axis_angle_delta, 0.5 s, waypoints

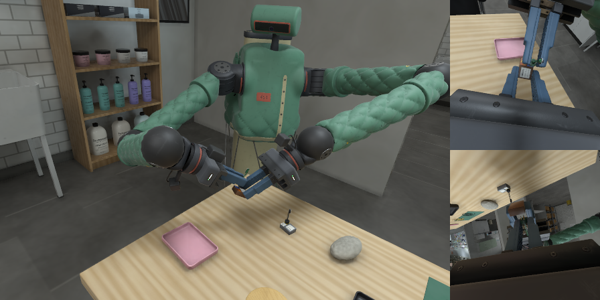R 843 -232 140, -23 83 -50, -97 -26 1, 11. L 845 -213 110, 21 -81 -54, -97 -26 0, 24. Camera 1410 -323 499, -89 8 -44, 6 100 6

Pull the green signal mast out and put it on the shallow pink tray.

right position: 0.0 0.2 0.2; rotation: -0.54 -0.82 -0.19 0.6; gripper: 0.0
left position: 0.1 -0.1 -0.1; rotation: -0.32 -0.95 0.08 0.1; gripper: 0.0
